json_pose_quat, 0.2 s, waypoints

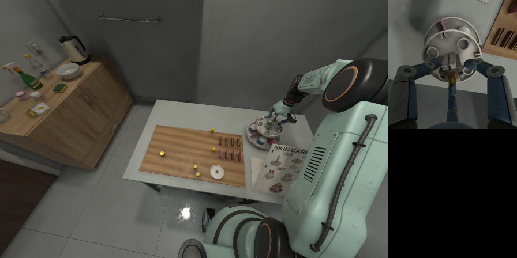R 560 -174 957, 0 0 -100, 31 95 0, 56, tips 0 -36 146, 31 18 146, -31 18 147. Base. Camera 39 220 1559, 55 8 -83, 14 -99 0
{"arm": {"position": [0.560, -0.174, 0.957], "rotation": [0.001, 0.158, 0.987, 0.000], "gripper": 0.056, "thumb": [0.000, -0.036, 0.146], "index": [0.031, 0.018, 0.146], "middle": [-0.031, 0.018, 0.147]}, "base": [0.000, 0.000, 0.000]}

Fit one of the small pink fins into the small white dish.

{"arm": {"position": [0.560, -0.174, 0.973]}}
